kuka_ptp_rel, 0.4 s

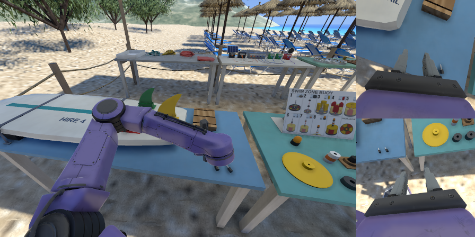R joints 132 99 89 132 73 103 -19, 402 -324 295, 58 27 -77, 42 -91 0, 45. L joints 110 36 77 120 24 123 71, 502 145 151, 55 37 -75, 54 -84 -1, 40. Torso joints 596. Base. Head 30 36. Camera 126 44 588, 69 41 -59, 51 -86 0

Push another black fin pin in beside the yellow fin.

R: PTP_REL {A1 0.00, A2 -0.07, A3 -0.01, A4 0.00, A5 -0.01, A6 -0.01, A7 0.07}
L: PTP_REL {A1 -4.68, A2 -17.47, A3 -2.78, A4 -11.60, A5 -3.76, A6 3.12, A7 7.83}
